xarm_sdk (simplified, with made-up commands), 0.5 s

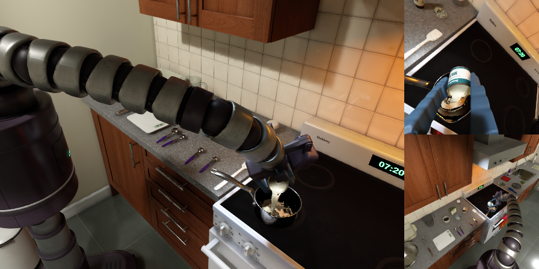R 813 -241 117, 54 34 -77, 84 -22 50, 59. Camera 430 -801 688, 17 82 -55, 98 -21 0
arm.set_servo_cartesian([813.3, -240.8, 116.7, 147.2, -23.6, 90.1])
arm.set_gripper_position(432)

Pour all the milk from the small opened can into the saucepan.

arm.set_servo_cartesian([812.4, -248.2, 118.8, 141.3, -31.1, 88.5])
arm.set_gripper_position(364)
